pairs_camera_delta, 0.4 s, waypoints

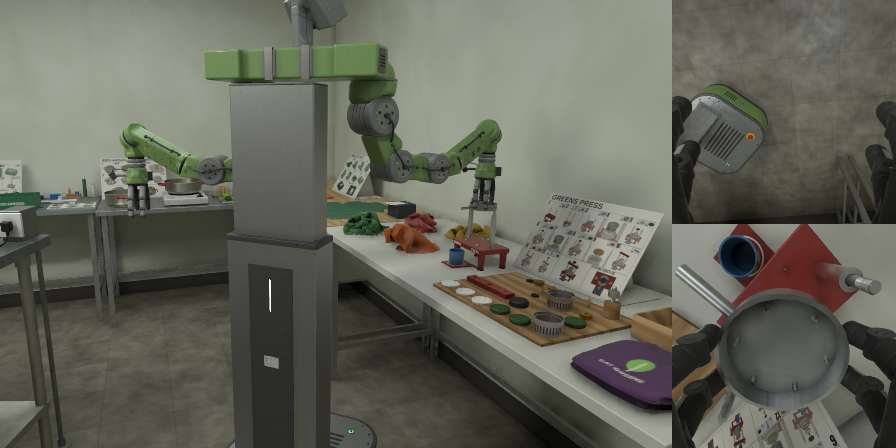R 535 -74 1784, -1 98 21, 46 -18 87, 83, tips 19 -51 147, 18 48 147, -18 49 147, -18 -51 147. L -681 -48 1707, -1 98 21, -24 -21 95, 126, tips 18 74 147, 18 -74 147, -18 -74 147, -18 74 147. Base. Camera 530, 1 -98 -22

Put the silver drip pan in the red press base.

R: position x=-1 y=+55 z=+16 rotation rx=+0.5 ry=+1.2 rz=+0.3 grip=-15 thumb thumb_x=+0 thumb_y=+15 thumb_z=+0 index index_x=+0 index_y=-20 index_z=-1 middle middle_x=+0 middle_y=-21 middle_z=-1 ring ring_x=+0 ring_y=+22 ring_z=-1 | L: position x=+0 y=+0 z=+0 | base forward=+0 left=+0 turn_left=+0.0
